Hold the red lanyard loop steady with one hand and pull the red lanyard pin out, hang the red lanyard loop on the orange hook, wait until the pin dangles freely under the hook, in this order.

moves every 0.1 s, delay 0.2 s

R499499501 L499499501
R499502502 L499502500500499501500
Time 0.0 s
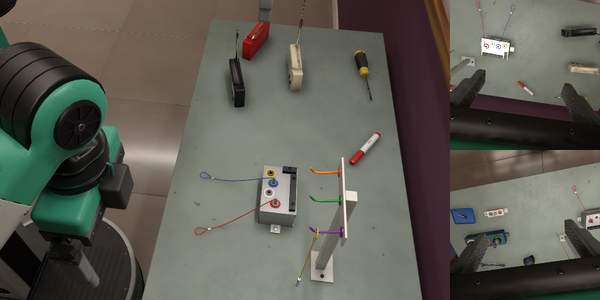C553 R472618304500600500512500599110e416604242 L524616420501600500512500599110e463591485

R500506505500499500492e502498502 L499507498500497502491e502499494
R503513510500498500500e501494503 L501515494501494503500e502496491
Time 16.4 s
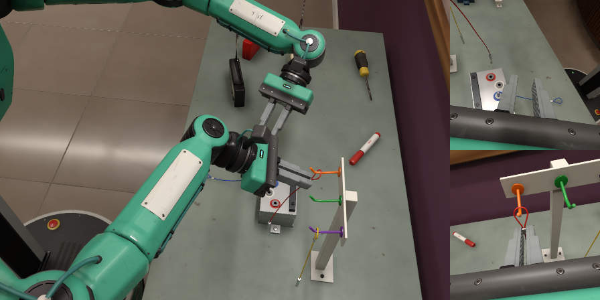C553 R546673359590542490489500401005e455634283 L528688399456553428415500552022e470645483

hold
hold
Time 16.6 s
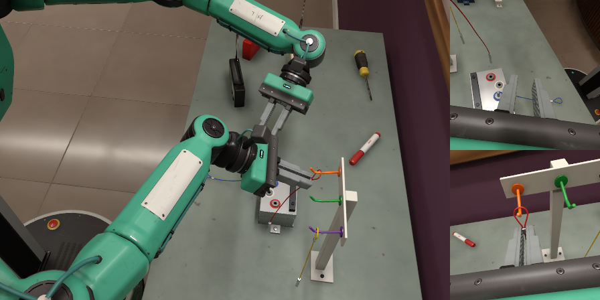C553 R546673359590542490489500401009e455634283 L528688399456553428415500552022e470645483

hold
R497498500
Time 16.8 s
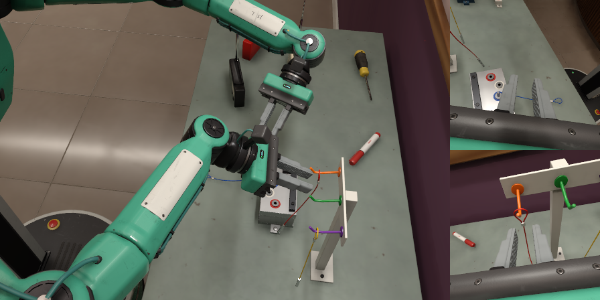C553 R546673359590542490489500401022e455634283 L528688399456553428415500552022e470645483

R493496500
R487493501500500501500
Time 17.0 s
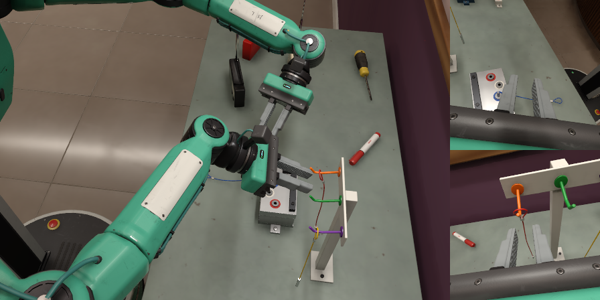C553 R546673359590542490489500401022e455634283 L528688399456553428415500552022e470645483

R479490502500500502500
R473487502500500503500
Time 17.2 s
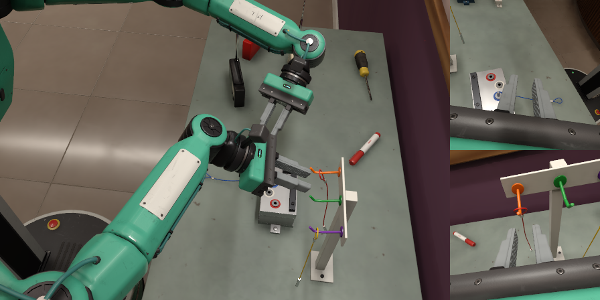C553 R545672359590542490489500401022e454634282 L528688399456553428415500552022e470645483

R468484503500500503500e497489493
R467483503501500503500e497487494 Le503500494
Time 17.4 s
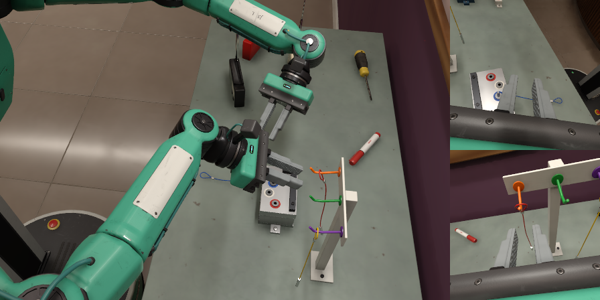C553 R540670360589544490489500401022e454633281 L528688399456553428415500552022e470645483

R469485503501500503500
R475489502500500503500
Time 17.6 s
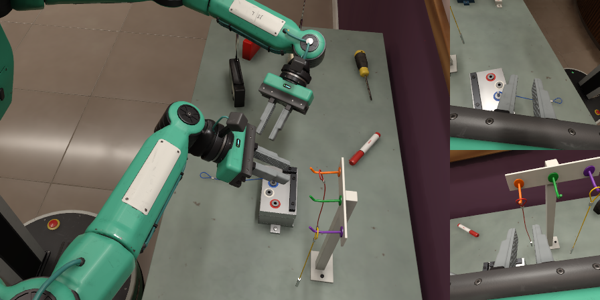C553 R533667361588546491489500401022e453630279 L528688399456553428415500552022e470645483

R483491502500500502500
R490495501500500502500
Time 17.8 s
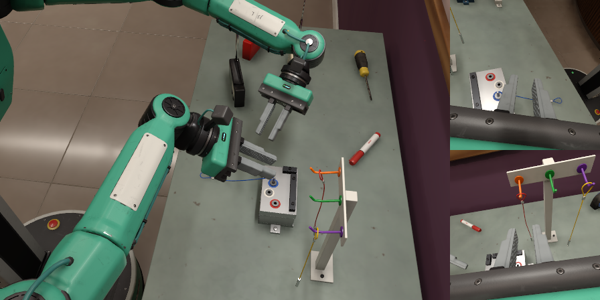C553 R527664361587548491490500401022e452628278 L528688399456553428415500552022e470645483

R495498500
hold
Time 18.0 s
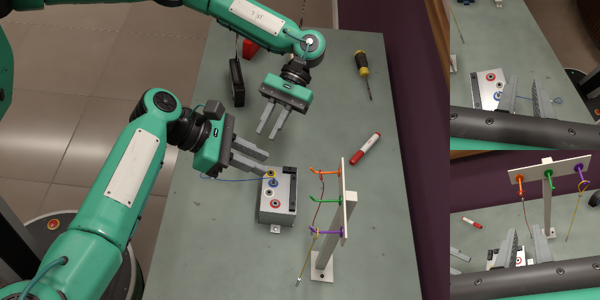C553 R524663361587549491490500401022e452627277 L528688399456553428415500552022e470645483

hold
hold
